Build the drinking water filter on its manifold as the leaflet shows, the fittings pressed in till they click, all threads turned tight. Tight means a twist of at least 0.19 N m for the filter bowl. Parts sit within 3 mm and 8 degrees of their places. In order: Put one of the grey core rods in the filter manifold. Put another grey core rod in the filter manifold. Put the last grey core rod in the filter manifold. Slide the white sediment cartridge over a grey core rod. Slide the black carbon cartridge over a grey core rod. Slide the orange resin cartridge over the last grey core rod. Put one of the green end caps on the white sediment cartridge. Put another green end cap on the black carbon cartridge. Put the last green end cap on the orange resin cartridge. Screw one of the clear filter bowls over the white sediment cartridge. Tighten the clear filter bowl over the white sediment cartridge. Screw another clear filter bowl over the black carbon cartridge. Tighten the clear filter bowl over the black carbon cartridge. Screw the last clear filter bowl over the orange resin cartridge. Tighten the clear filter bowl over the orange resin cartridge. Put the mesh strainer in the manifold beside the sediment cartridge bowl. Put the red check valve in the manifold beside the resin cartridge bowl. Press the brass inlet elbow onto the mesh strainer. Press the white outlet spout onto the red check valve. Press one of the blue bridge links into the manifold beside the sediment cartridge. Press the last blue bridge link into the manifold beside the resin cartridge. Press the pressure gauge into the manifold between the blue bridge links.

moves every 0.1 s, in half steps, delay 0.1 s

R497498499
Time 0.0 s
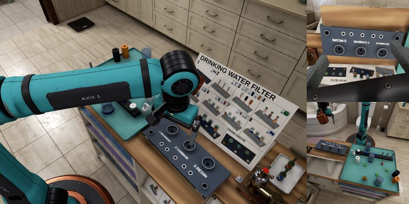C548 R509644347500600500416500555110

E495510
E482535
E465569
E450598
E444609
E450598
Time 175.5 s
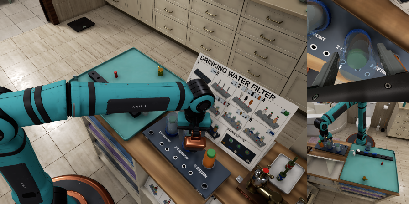C548 R528687370500600500600500500066

R496498500500344498500
R496498499501344498500
R496496498501344498500
R497496500500344500500
R497496500500344500500
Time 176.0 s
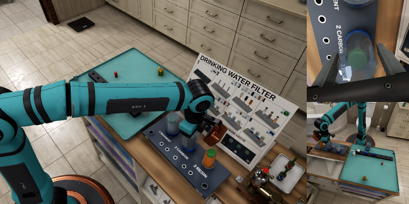C548 R528687370500600500554500584066

R498498501500344500500
R498498499500344500500
R498498498500344500500
R498498500500344500500
R498496499500344500500
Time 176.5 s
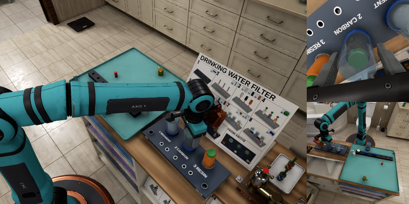C548 R528687370500600500458500591066

R498496499502344501500
R499496499501344501500
R497498500501344502500
R497498499500344500500
R496498501500344500500
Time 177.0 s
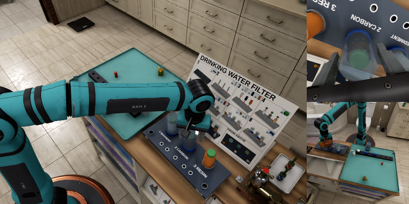C548 R528687370500600500401500513066

R498496500500344500500
R498496500500346500500
R498498499500380500500
R498498499500424500500
R497498500500464500500
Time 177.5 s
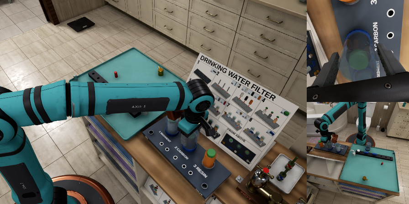C548 R528687370500600500431500427066

hold
hold
hold
R497496500500500500460
R497496500500500500460
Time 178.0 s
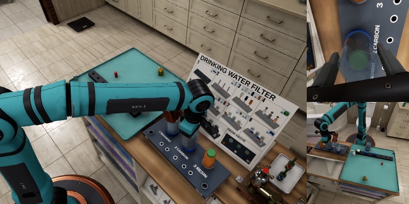C548 R528687370500600500439500421066

R497496500500500500460
R497496500500500500490
R497496500500504500490
R497498500500536500490
R497498500500580500500
R497498500500620500500
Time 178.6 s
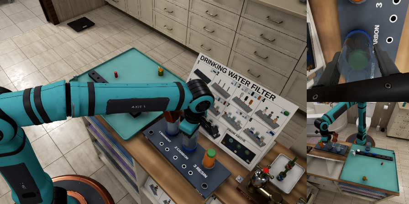C548 R528687370500600500437500422055

R497498500500644500500
R498498499500652500500
R498498499500654500500
R498498500500656500500
R498498500500656500500
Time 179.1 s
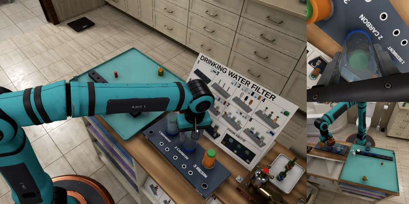C548 R528687370500600500400500496055

R498498500500656500500
R498498501500656500500
R497498499500656500500
R497498500500656500500
R497498501500656500500
